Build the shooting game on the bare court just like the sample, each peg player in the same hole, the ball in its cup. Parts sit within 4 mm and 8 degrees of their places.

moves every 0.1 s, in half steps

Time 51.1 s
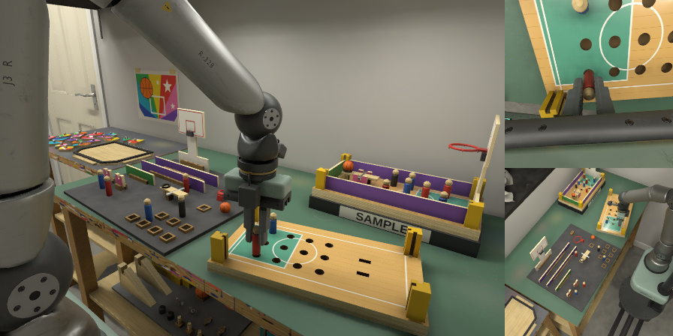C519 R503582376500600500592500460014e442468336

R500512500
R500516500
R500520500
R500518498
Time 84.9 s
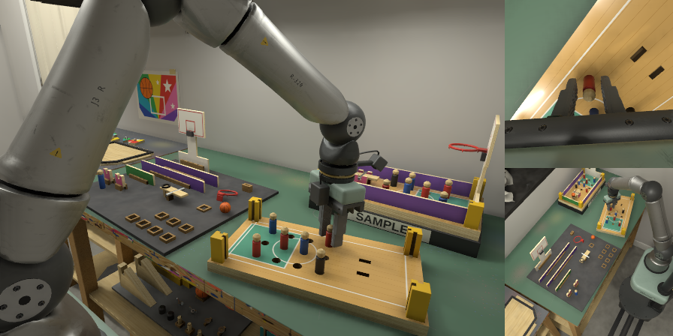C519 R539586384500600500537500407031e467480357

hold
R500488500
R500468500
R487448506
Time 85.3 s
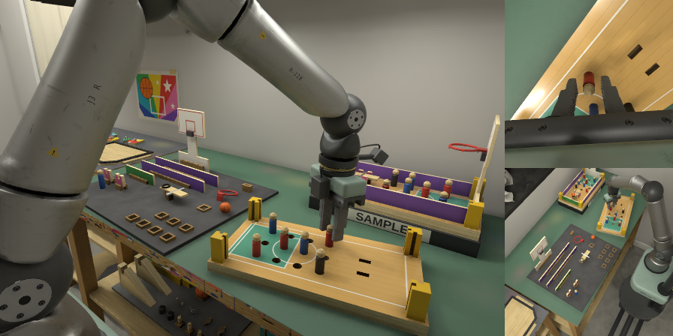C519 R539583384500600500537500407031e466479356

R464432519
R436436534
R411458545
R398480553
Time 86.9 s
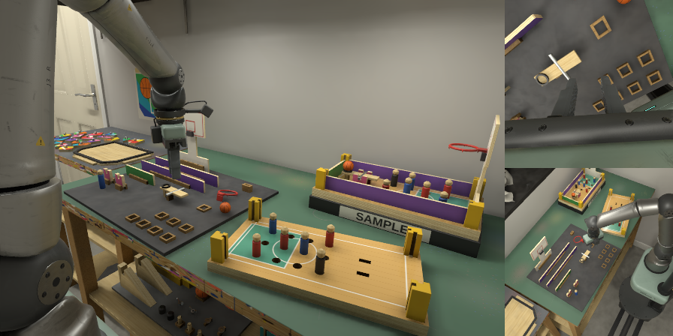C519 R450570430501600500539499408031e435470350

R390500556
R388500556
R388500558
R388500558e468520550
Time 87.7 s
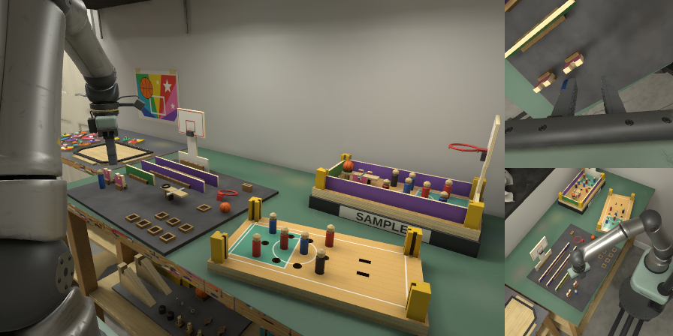C519 R404570454501600499539499408031e423479372

R413518543502498502500
R435524532
R468526518
R491520507
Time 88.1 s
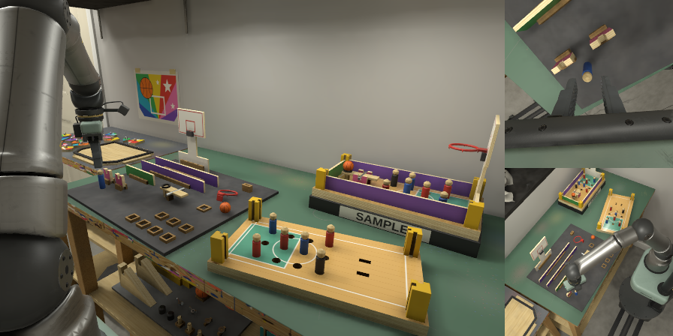C519 R390575461500600500540500408031e417485380

hold
R500502500
hold
hold
R500506500500484500500
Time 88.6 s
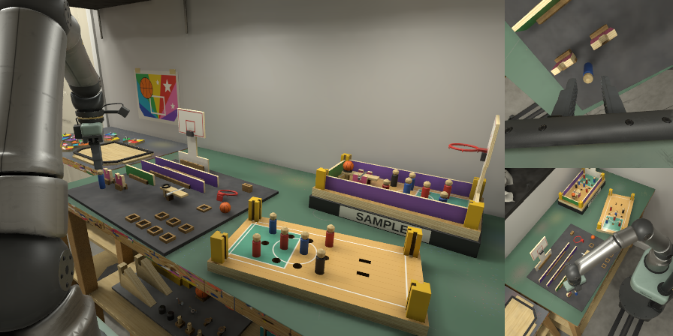C519 R390576461500600500540500408031e417485381

R500514502500466500500
R500530502500464500500
R500544502500472500500
R500542502500484500500
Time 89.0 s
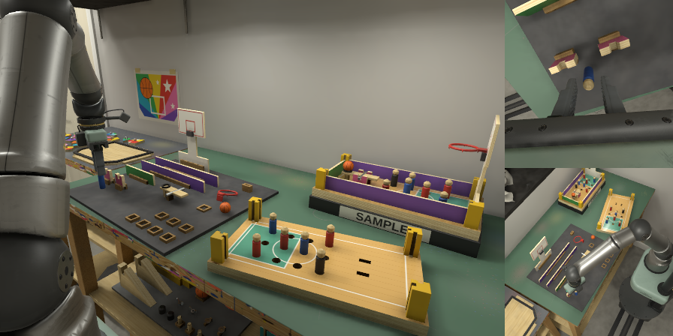C519 R390582461500600500560500420031e418487383

R500532500
R500516500
hold
hold
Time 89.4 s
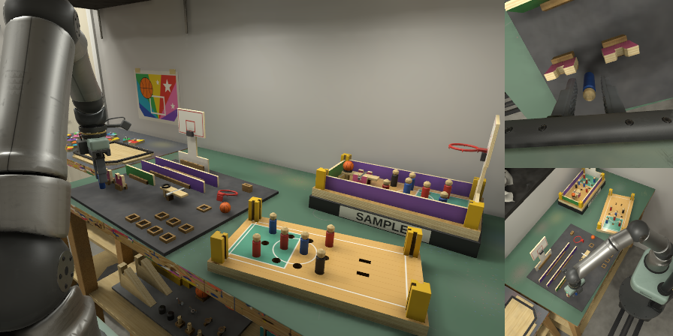C519 R390586461500600500562500422031e418488385

hold
R500500500500500500468
hold
hold
hold
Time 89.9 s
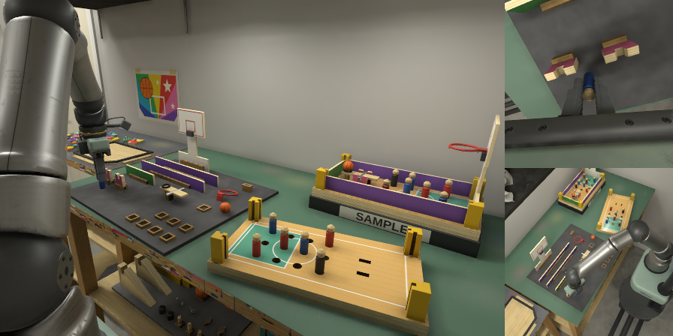C519 R390586461500600500562500422014e418488385

R500488500
R500468500
R520456485500502500500
R556456461500504500500
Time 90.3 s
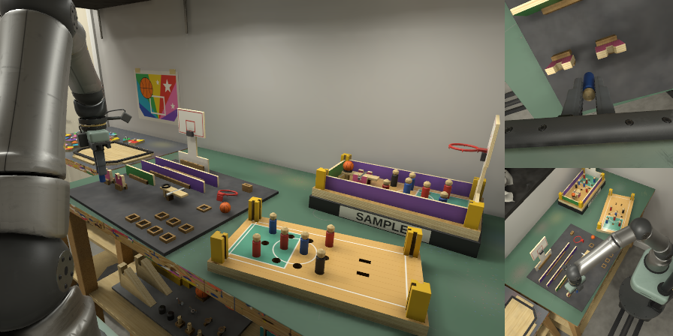C519 R393579459500600500561500421014e419486382

R583464439500506500500
R596478432500506500500
R600490429498506500500
R604494427498506500500
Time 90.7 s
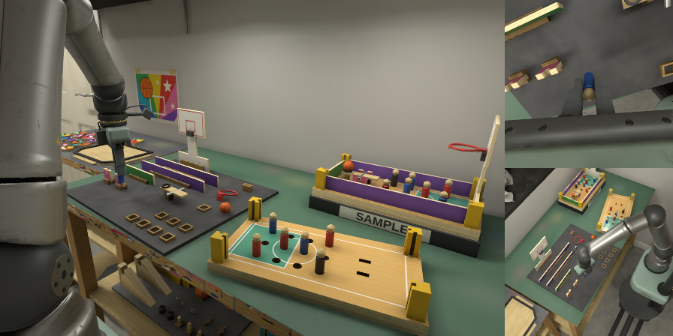C519 R414575444500600500558501418014e427476366

R603494425500506498500
R603494425500508498500
R604496427498508500500
R604496427498506500500
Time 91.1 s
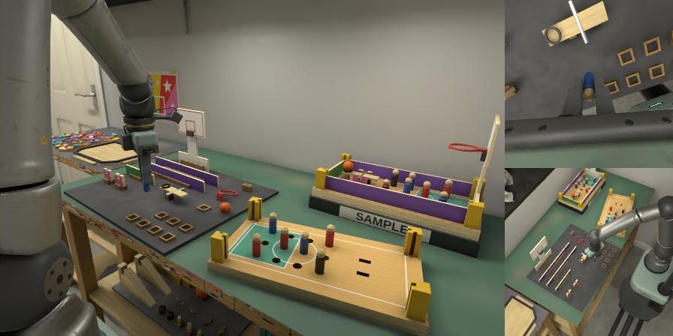C519 R437574428500600500553501415014e432471351

R602496427498506498500
R602494427500506498500
R604494427500506500500
R604494427500508500500
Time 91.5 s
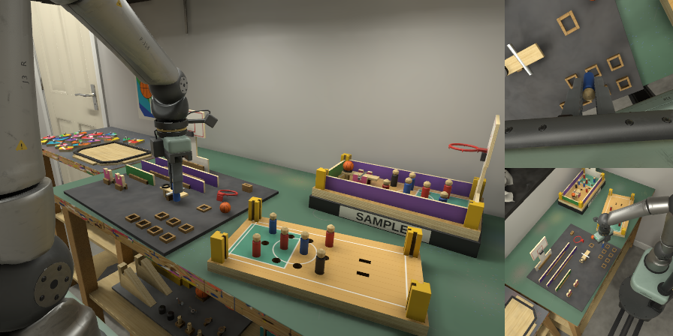C519 R460573411499600501549501413014e434468338

R602496427498508500500
R604496427498506498500
R604496427500506498500
R604494427500506498500
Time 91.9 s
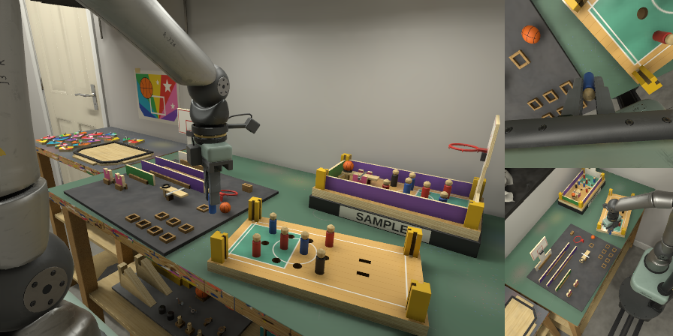C519 R483572395500600501545501411014e435468332

R604494427498508500500
R604496427498508500500
R602498429500506498500
R598498431500506498500
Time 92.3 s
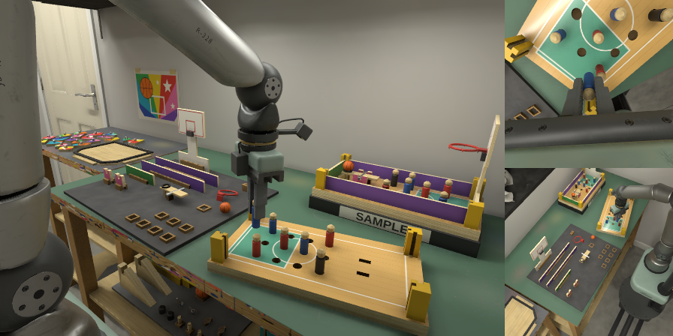C519 R502571381500600500541501409014e439468334

R591504436500506498500
R582514443500506498500
R559520458
R532526478
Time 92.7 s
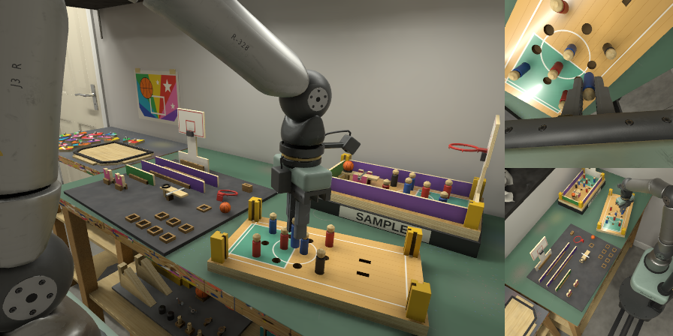C519 R520574368500600500537500407014e447470339

R511520493
R502510500
hold
R498500500
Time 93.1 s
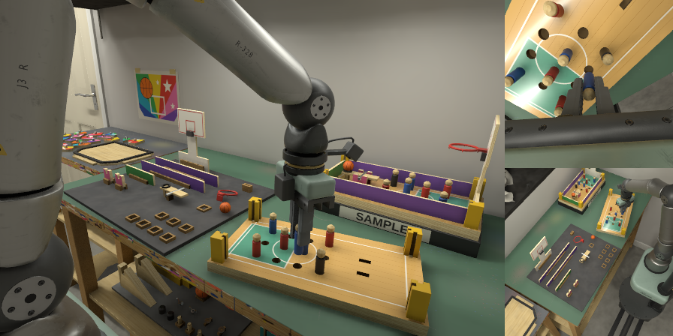C519 R521576368500600500537500407014e449470341

hold
R500510500
R500526500
R498532500
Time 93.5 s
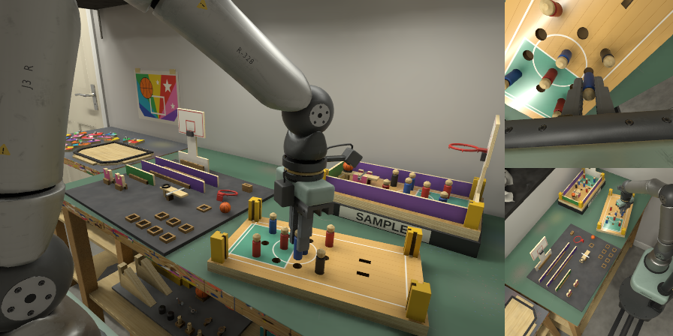C519 R521580368500600500537500407014e450471342

R498524500
R500516500
R500512500
R500514500
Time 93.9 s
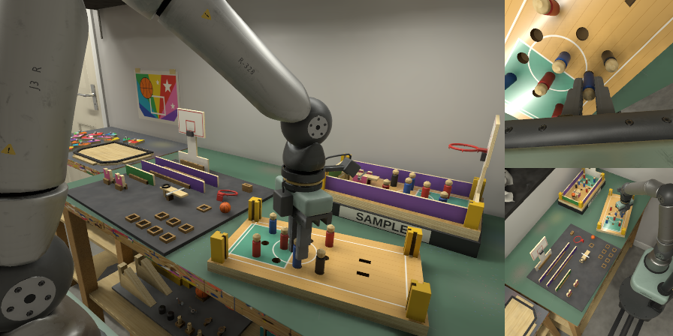C519 R521583368500600500537500407014e451471343

R500518500
R498522500
hold
hold
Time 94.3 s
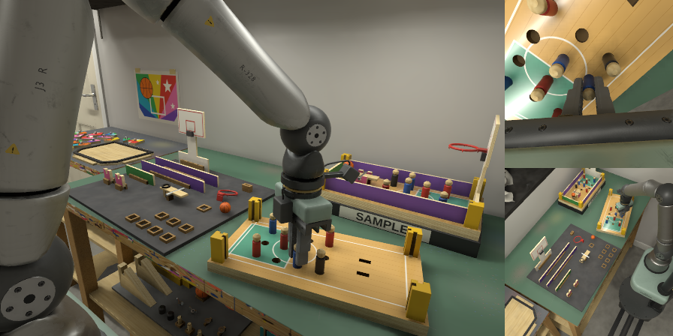C519 R521586368501600500537500407014e453472345

R498502500500500500517
hold
hold
hold
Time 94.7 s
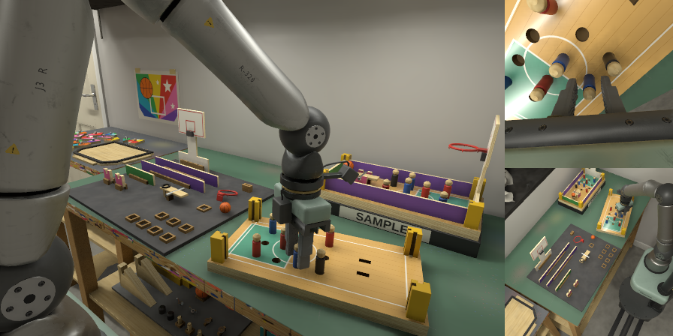C519 R521586368501600500537500407031e453472345

R502496500
R502480500
R496460502500502500500
R480440515500506502500
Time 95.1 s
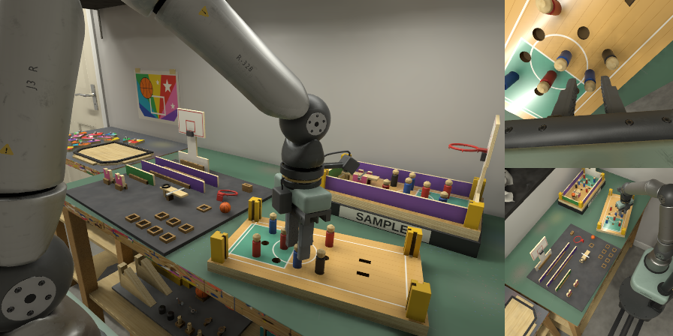C519 R520582368501600500537500407031e451471343

R460430531500510502500
R436446550500516500500
R417470565500520500500
R408488574500524500500
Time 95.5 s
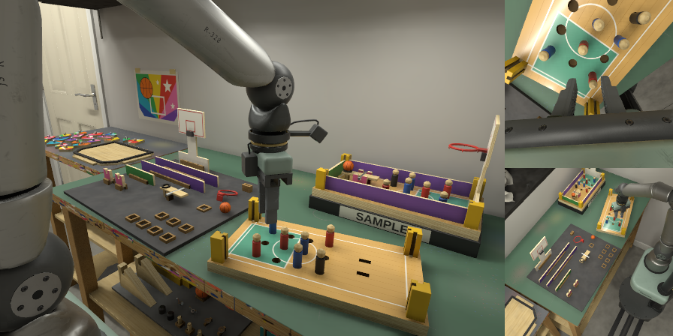C519 R505570380501600500524500403031e441468335

R404498574500524500500
R405502576500524502500
R405502576500526502500
R405500576500526502500
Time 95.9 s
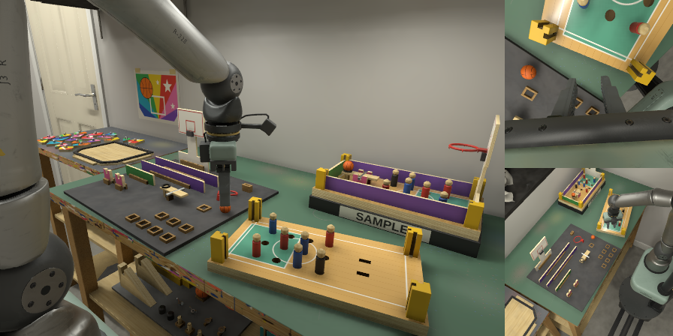C519 R487570395501600500507500400031e436468333

R404500574500524500500
R405502576500524500500
R405502576502526502500
R404502574502526502500
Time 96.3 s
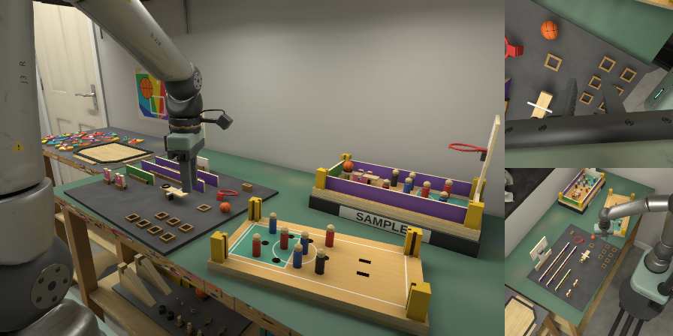C519 R463571414501600500486500401031e435468338

R404502574500524502500
R405502576500524502500
R405502576500526500500
R404500574500526500500
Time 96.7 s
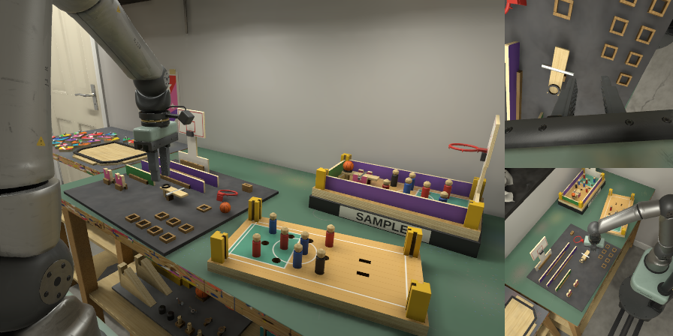C519 R441571430500600499468499405031e434470349

R405502576502524500500e477516559
R405502576502524500500
R404502574500524502500
R410504574500524502500
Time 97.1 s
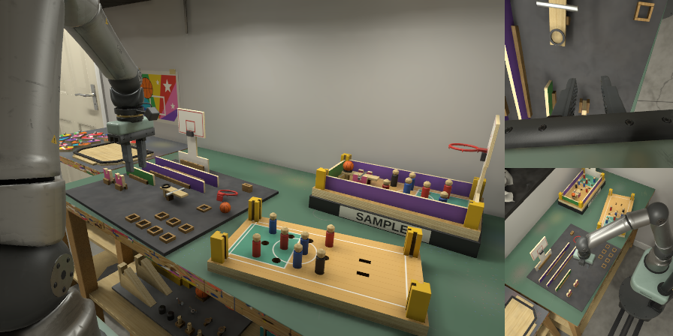C519 R421571447500600499451499413031e429475363

R412506571502524500500
R419514562502520500500
R434522551502516502500
R462526531500510502500
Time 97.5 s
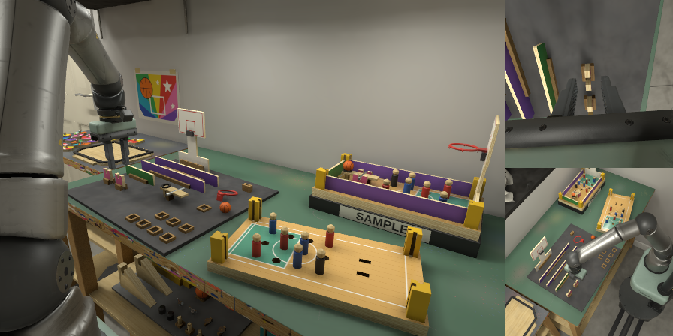C519 R404575459500600500439500421031e422482376

R485526512500504500500
hold
R500504500
hold
hold
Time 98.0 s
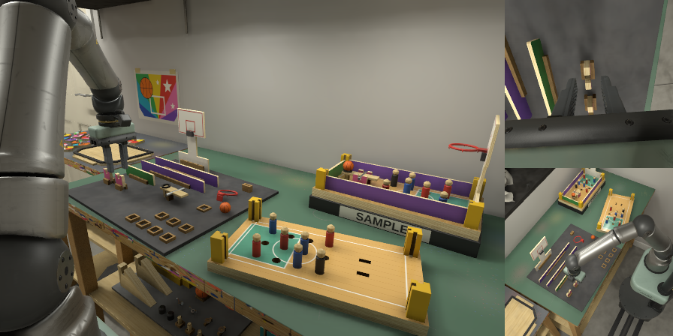C519 R404578460500600500438500421031e421483379

R500512502500502500494
R502526502
R502536502
R500538502
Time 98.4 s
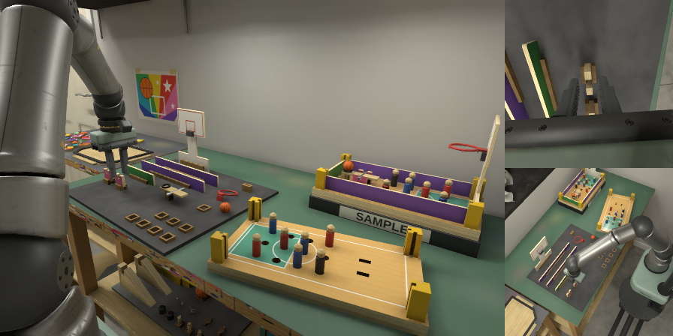C519 R404582460500600500438500422025e420485380

R500532500
R500522500
R500510500
hold
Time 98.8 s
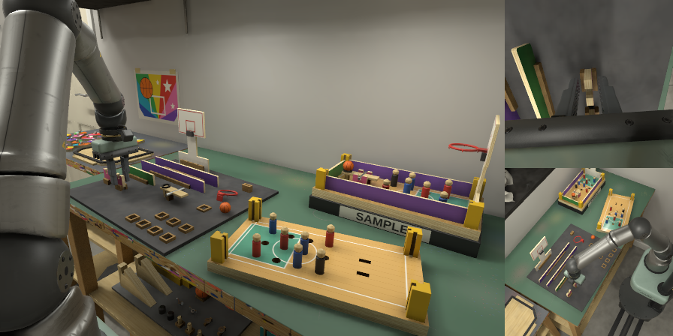C519 R404588460500600500438500422025e420486382

hold
hold
R500498500500500500474
hold
R500500500
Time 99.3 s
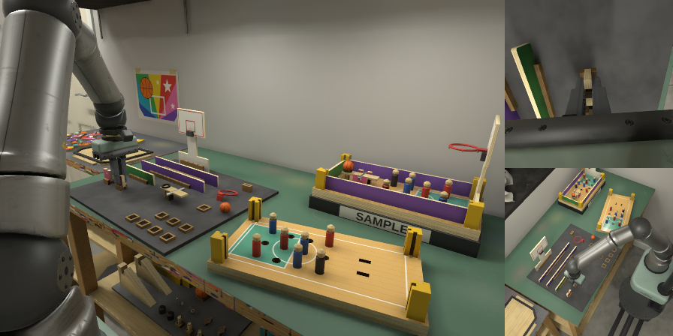C519 R404587460500600500438500422008e420486382

hold
R500490500
R500470500
R515450492
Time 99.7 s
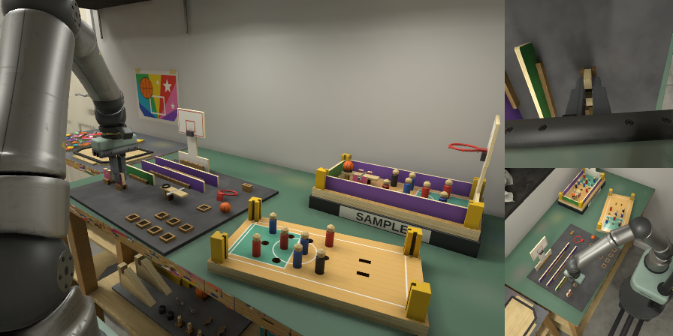C519 R404585461500600500438500422008e420485381

R541442475498498502500
R569450459496496502500
R588466447496496502500
R600482441496496502500
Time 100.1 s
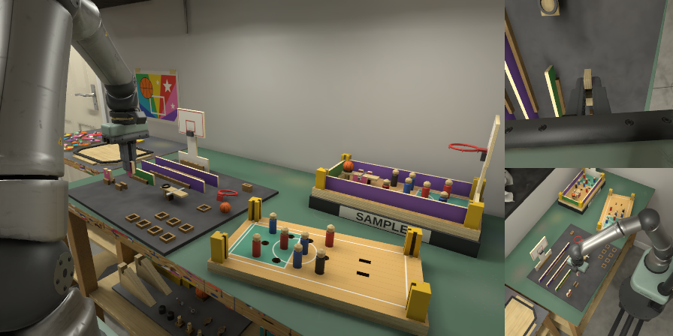C519 R417574452498600498439498420008e426479371

R607488436494494503500
R607490436494494503500
R605492437494496503500
R607492436494494503500
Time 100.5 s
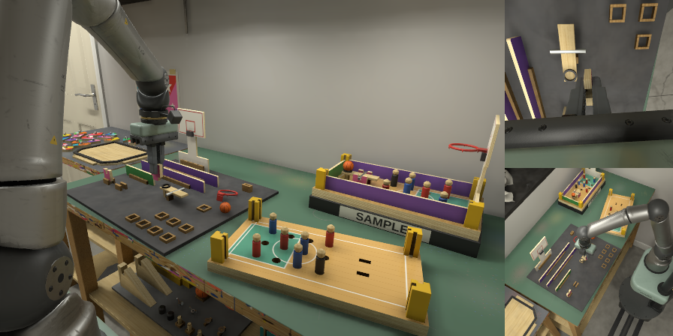C519 R441572438496600495443494418008e434474361

R609492438494494503500
R607490438494494503500
R605490437494496503500
R607490436494496503500
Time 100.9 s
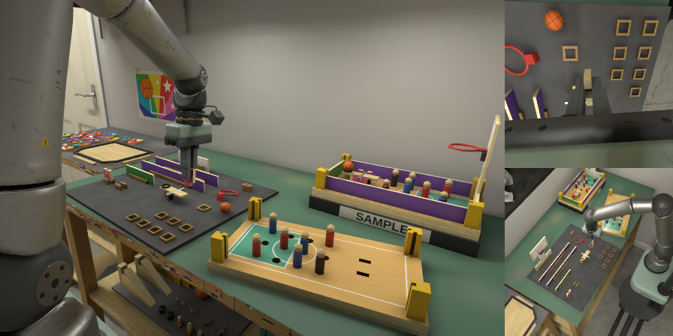C519 R461570426494599491446490416008e439472354

R607492436494494503500
R607492438496494500500
R607490438496494500500
R607490436494494503500
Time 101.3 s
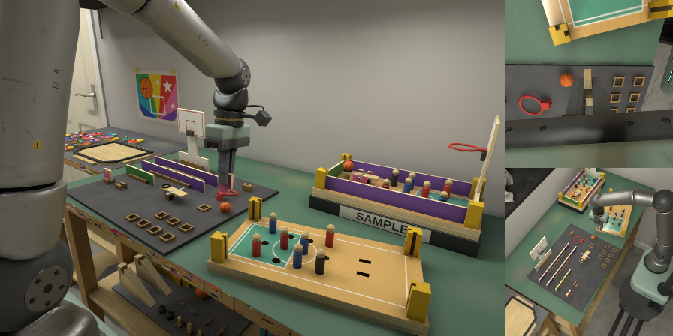C519 R488568411492599488450486414008e444472352

R607492436494494503500
R607492436494496501500
R607492438494494501500
R607492438494494501500
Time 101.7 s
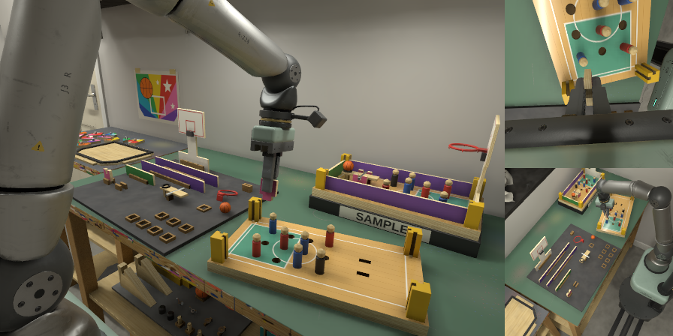C519 R512566397491598483455481413008e452474354

R607490436494494503500
R605492439496494502500
R605496439496496500500
R600504441496496500500
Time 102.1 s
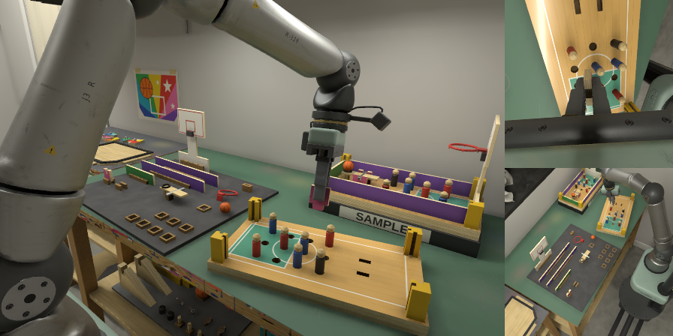C519 R532564385490597480458478412008e464479357

R592520446496496500500
R573540457496496500500
R551556470496496500500
R528558484
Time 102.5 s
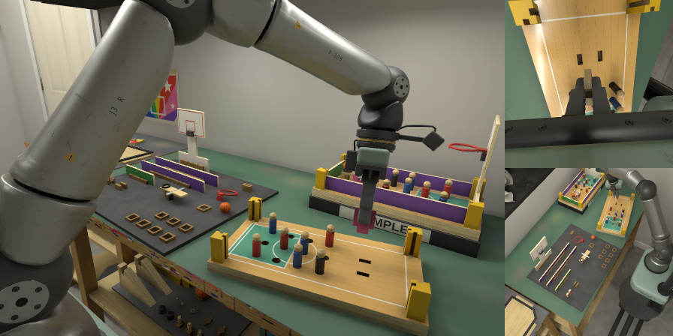C519 R551572373489597476461474411008e476486360

R511544495
R502526498
hold
hold
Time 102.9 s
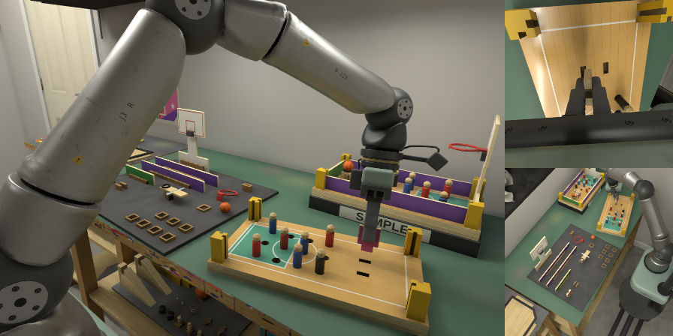C519 R553579372490597476462474411008e479488362

hold
R500516500
R500532500
R500532500
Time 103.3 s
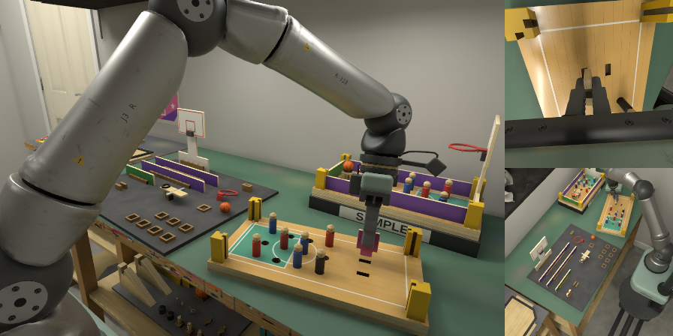C519 R553581372490597476462474411008e480489362

R500520502
R502510504504500498500
R502504504509500495500
R500500500521500491500
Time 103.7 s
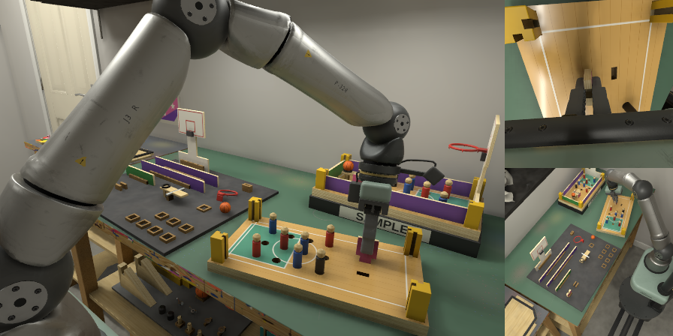C519 R553585373491597479461477411008e480489362

R498502496531500486500
R498504496529500486500
R498506496521500491500
R500510498
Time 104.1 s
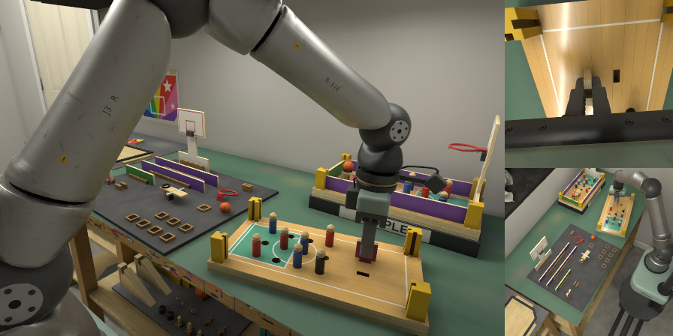C519 R553586372500600499460499408008e476483353

R500512498
R500510500
hold
hold
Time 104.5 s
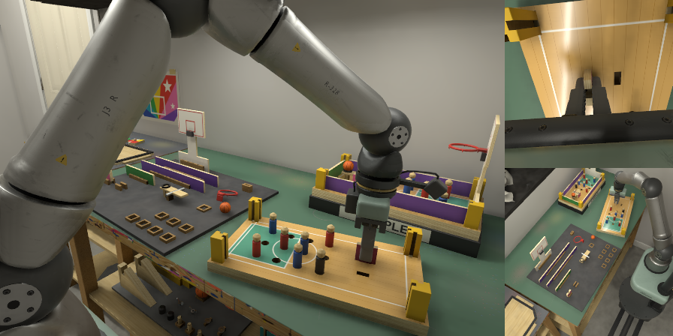C519 R553587372500600500460500408008e476483353

R500504498500500500518
hold
R500504498
hold
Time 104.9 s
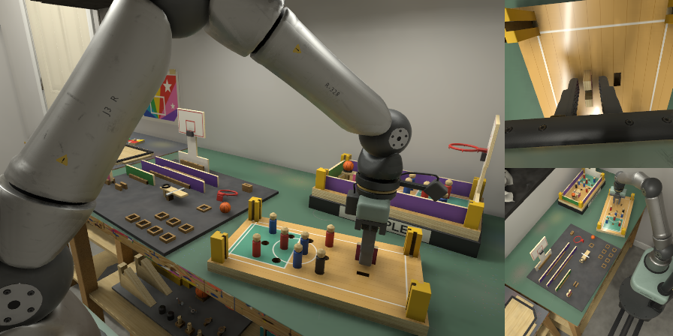C519 R553588372500600500460500408026e476483353

R500488500
R500470500
R487448508
R468432520500502500500
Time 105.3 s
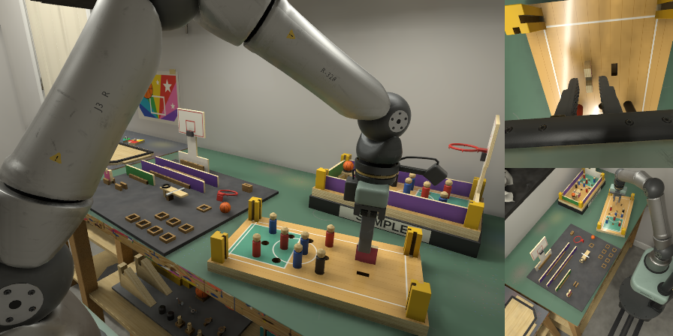C519 R551580373500600500460500408026e473481352

R442436535
R420458550500504500500
R402480558
R397492563500504502500
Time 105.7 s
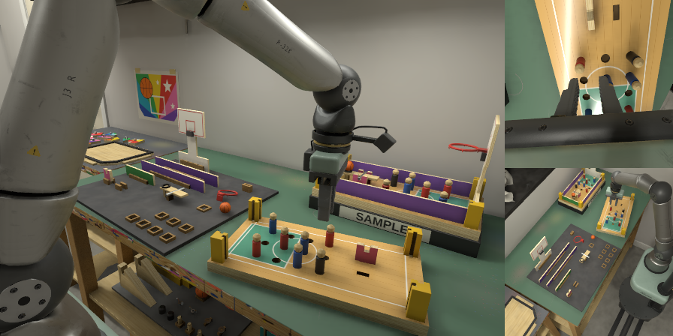C519 R532571384501600500458500409026e460475349

R397498563500506502500
R395500563
R395500563500504500500
R395500565500504500500
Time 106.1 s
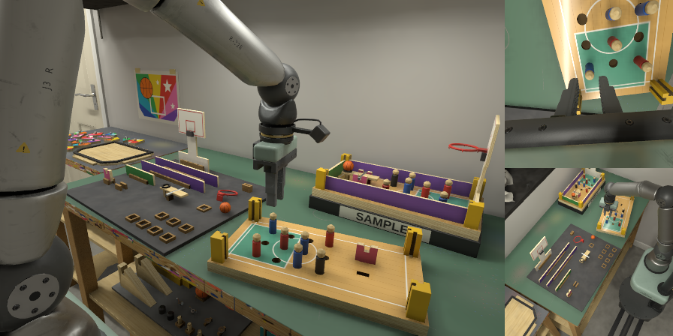C519 R509571398501600500454500411026e449471347

R397500565500504500500
R397500563500506502500
R395500563500506502500
R395500563500504502500
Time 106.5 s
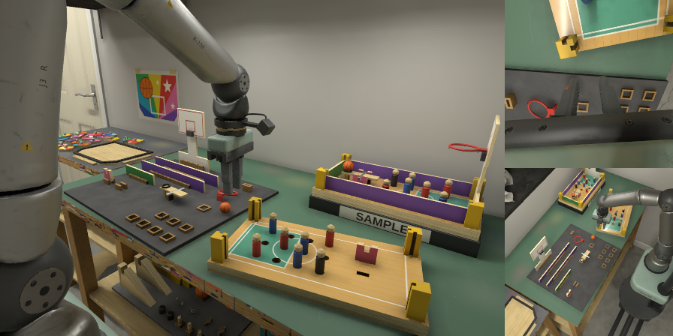C519 R486571412500600500451500413026e442470346

R395500563500504500500
R397500563500504500500
R395500565500504502500
R395500565500504502500
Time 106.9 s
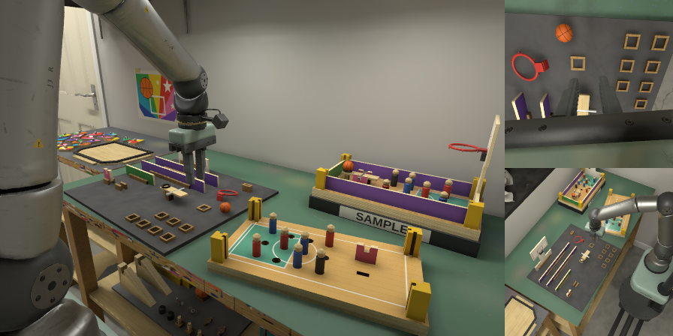C519 R466571424500600500448500414026e438470350

R395500563500506500500
R395500563
R397502565502504502500
R397502563502504502500
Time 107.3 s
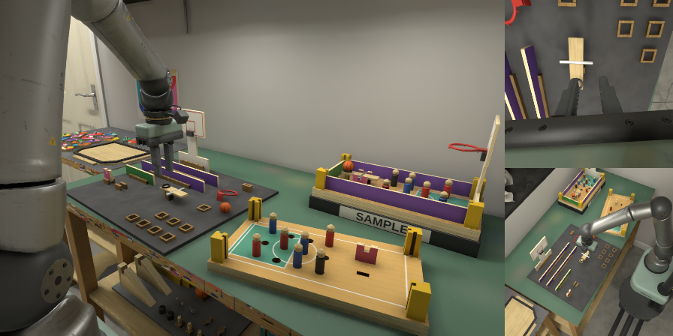C519 R440571440500600500445500417026e435473358

R395500563500504500500
R395500565500504500500
R397500565500506500500
R397500563
